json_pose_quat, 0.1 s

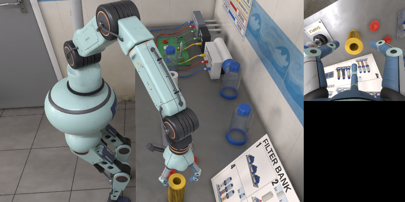R 324 -473 163, 0 1 -100, 77 64 0, 84, tips 0 -50 146, 43 25 146, -43 25 146. Base. Camera 248 -941 931, 1 74 -68, 100 -4 -3
{"arm": {"position": [0.324, -0.473, 0.163], "rotation": [0.004, -0.426, -0.905, -0.004], "gripper": 0.084, "thumb": [0.000, -0.050, 0.146], "index": [0.043, 0.025, 0.146], "middle": [-0.043, 0.025, 0.146]}, "base": [0.000, 0.000, 0.000]}

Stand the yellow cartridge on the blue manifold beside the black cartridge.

{"arm": {"position": [0.324, -0.473, 0.160], "rotation": [0.000, -0.423, -0.906, -0.005], "index": [0.043, 0.025, 0.147]}}
